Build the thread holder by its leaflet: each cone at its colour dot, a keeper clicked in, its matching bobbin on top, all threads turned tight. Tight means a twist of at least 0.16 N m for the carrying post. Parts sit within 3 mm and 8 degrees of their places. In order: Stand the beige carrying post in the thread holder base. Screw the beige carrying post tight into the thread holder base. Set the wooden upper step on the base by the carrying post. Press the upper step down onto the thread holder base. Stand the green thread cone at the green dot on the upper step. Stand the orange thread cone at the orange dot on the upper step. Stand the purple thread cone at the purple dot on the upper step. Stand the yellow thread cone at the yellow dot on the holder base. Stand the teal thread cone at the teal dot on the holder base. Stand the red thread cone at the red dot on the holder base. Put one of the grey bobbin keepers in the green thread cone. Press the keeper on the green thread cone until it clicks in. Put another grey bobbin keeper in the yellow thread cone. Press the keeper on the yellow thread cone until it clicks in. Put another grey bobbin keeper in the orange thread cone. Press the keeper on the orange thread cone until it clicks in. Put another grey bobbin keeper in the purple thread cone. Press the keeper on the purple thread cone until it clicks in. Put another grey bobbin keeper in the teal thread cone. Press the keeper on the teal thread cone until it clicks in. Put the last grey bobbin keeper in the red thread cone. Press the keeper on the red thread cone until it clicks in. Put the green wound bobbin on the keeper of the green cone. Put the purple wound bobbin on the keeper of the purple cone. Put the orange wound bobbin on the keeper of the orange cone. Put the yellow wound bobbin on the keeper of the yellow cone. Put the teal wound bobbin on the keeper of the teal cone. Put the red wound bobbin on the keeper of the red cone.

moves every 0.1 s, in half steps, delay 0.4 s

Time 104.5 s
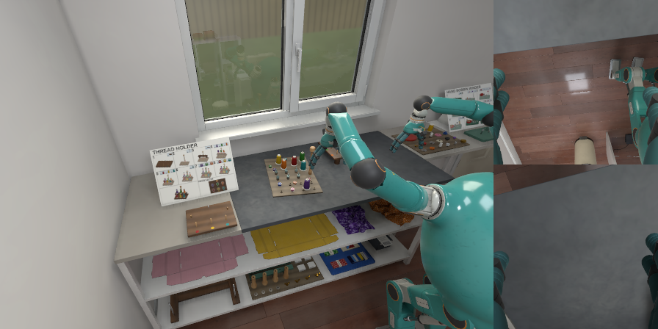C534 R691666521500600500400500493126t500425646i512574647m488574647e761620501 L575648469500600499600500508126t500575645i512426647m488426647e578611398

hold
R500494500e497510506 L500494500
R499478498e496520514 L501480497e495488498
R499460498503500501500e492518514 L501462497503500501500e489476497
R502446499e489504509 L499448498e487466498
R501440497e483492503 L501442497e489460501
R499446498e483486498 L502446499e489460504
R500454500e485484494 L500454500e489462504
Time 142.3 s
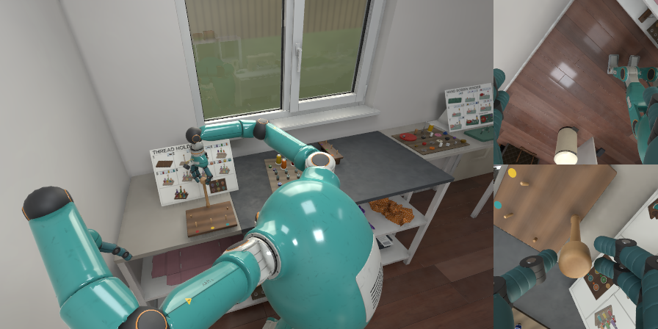C534 R434671480500600500414500552035t500474645i512525647m488525647e505620501 L399629333500600500560500580126t500575645i512426647m488426647e450595285

R500500500500386500500
R500504500500386500500
R498500501500386500500e500502500
R500500500502386499500
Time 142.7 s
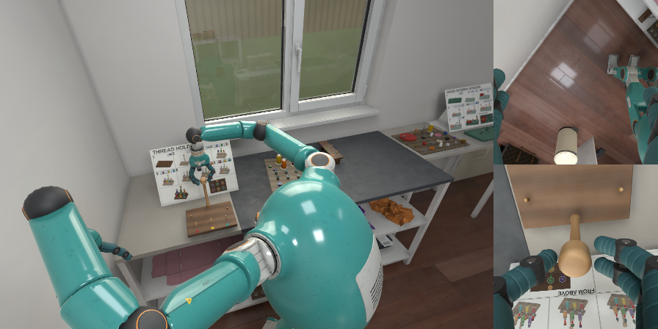C534 R434671480500600500405500470035t500474645i512525647m488525647e505621501 L399629333500600500560500580126t500575645i512426647m488426647e450595285

R500498500503386501500
R500500500500386500500
R500500500500388500500e500500500
R500500500500386500500
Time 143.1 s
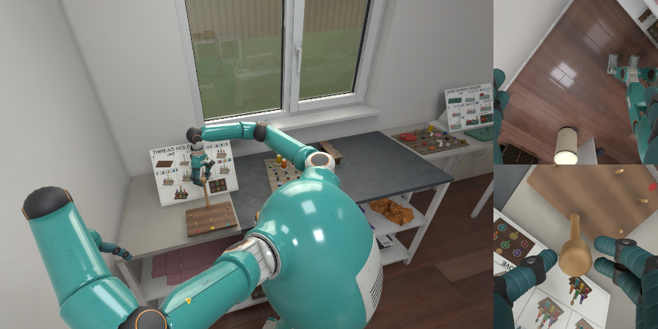C534 R434671480500600500459500409035t500474645i512525647m488525647e505623501 L399629333500600500560500580126t500575645i512426647m488426647e450595285

R500498500500386500500
R499502498500386500500
R499500498500386500500e500500500
R500500500503394501500
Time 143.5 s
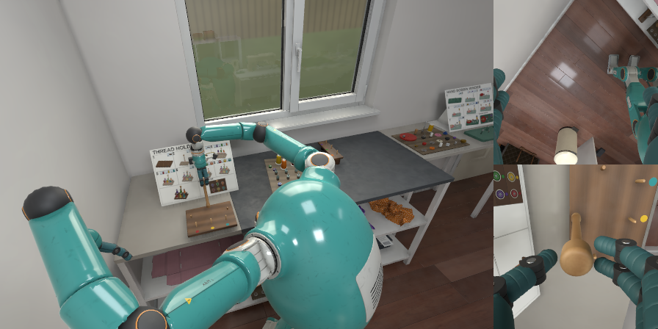C534 R434671480500600500541500409035t500474645i512525647m488525647e505624501 L399629333500600500560500580126t500575645i512426647m488426647e450595285

R501500502501434502500
R500500500500476500500
hold
hold
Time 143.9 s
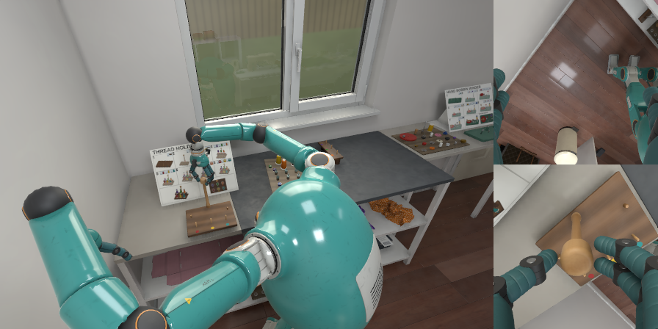C534 R434671480500600500596500470035t500474645i512525647m488525647e504624501 L399629333500600500560500580126t500575645i512426647m488426647e450595285

R500500500500506500500t500503501i500496500m500496500
R500500500500510500500t500504501i500495500m500495500
R500500500500514500500t500504500i500495500m500495500
R500500500500520500500t500506500i500495500m500495500
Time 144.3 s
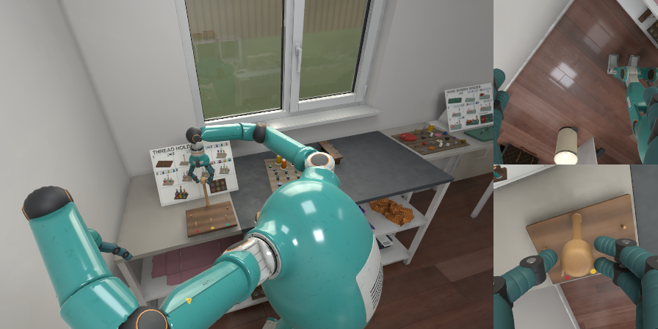C534 R434671480500600500600500500035t500474645i512525647m488525647e504625501 L399629333500600500560500580126t500575645i512426647m488426647e450595285

R500500500500540500500t500506500i500495500m500495500
R500500500500566500500t500501500i500498500m500495500
R500500500500588500500t500505498i500496499m500496499e503496501
R500502500500598500500t500516493i500489495m500489495
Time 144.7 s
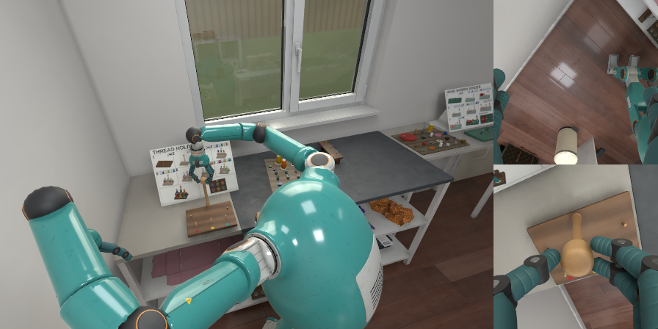C534 R434671480500600500600500493027t500477646i512521647m488521647e504625501 L399629333500600500560500580126t500575645i512426647m488426647e450595285

R501500502500604500500t500525488i500481492m500482492
R501500502500606500500t500526487i500480492m500481492e503494501
R500498500500606500500
R500498500500606500500t500525488
